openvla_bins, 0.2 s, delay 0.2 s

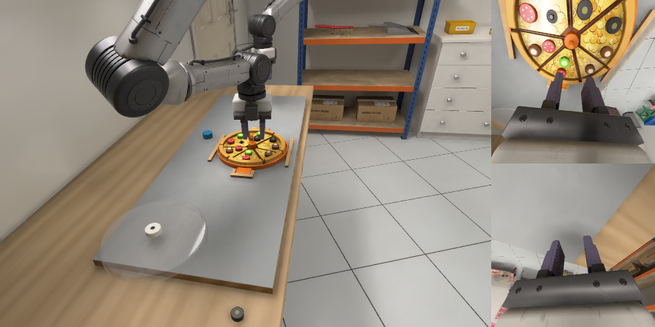R 68 -333 1183, 7 84 54, -41 -47 78, 35. L 23 -83 845, 6 84 54, 99 0 -11, 34. Base. Camera 495, -6 -84 -54

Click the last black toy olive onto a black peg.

128 128 128 128 128 128 95 124 152 91 127 119 121 91 128 128 128
